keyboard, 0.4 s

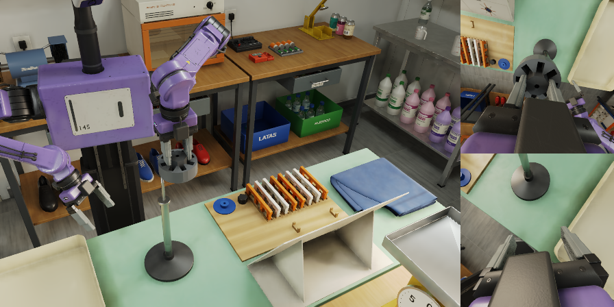R -361 875 848, 53 83 -17, -32 1 -95, 94. L -112 613 804, 0 100 0, -88 1 -47, 44. Base. Camera 1006, 2 60 80, 100 -3 0

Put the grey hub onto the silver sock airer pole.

L> a26 f1 s14 x10
